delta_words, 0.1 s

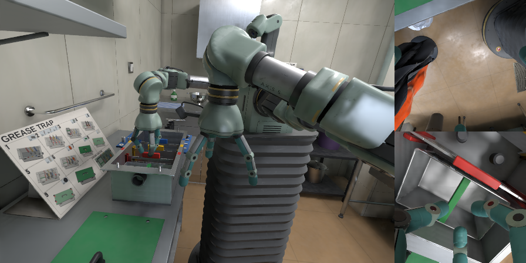R -162 315 680, -2 100 3, 100 2 -5, 32, tips 0 -24 146, 20 12 147, -21 12 146. L 54 216 388, 0 100 0, -12 0 99, 142, tips 0 82 147, 71 -41 147, -71 -41 147. Base. Camera 492, 2 32 95, 100 -7 0

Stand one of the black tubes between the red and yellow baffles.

R left 1 up 5 away 28 ccw 2 open 19t500490500i509505500m491505500 L right 0 B500500500
